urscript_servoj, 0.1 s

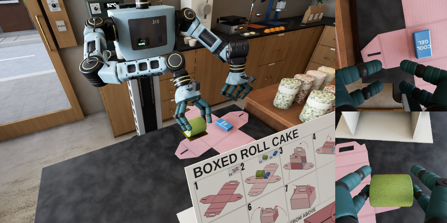R joints 67 18 -72 86 -149 79 -27, 632 -39 138, 66 1 -75, 2 -100 1, 62, tips 19 -39 131, 19 39 131, -19 39 131, -19 -39 131. L joints 42 36 -35 98 -134 103 -57, 536 234 93, 20 0 -98, -1 -100 0, 23, tips 19 19 110, 19 -20 109, -19 -20 109, -19 20 109. Torso joints 726. Base. Camera 1009 -309 522, -74 32 -59, 43 90 -4
servoj([1.1742, 0.3213, -1.2498, 1.5083, -2.6023, 1.3777, -0.4789]) # right
rq_move(113) # right
set_thumb([0.019, -0.039, 0.131]) # right
set_index([0.019, 0.039, 0.131]) # right
set_middle([-0.019, 0.039, 0.131]) # right
set_ring([-0.019, -0.039, 0.131]) # right
servoj([0.7340, 0.6279, -0.6076, 1.7187, -2.3337, 1.7970, -0.9903]) # left
rq_move(203) # left
set_thumb([0.019, 0.019, 0.110]) # left
set_index([0.019, -0.020, 0.109]) # left
set_middle([-0.019, -0.020, 0.109]) # left
set_ring([-0.019, 0.020, 0.109]) # left
set_torso([0.726])
set_base([0.000, 0.000, 0.0000])

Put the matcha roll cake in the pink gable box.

servoj([1.1704, 0.1922, -1.2888, 1.5046, -2.6162, 1.3810, -0.4843]) # right
set_index([0.019, 0.040, 0.131]) # right
set_middle([-0.019, 0.029, 0.131]) # right
set_ring([-0.019, -0.029, 0.130]) # right
servoj([0.7333, 0.6283, -0.6071, 1.7192, -2.3335, 1.7961, -0.9905]) # left
rq_move(204) # left
set_ring([-0.019, 0.020, 0.110]) # left
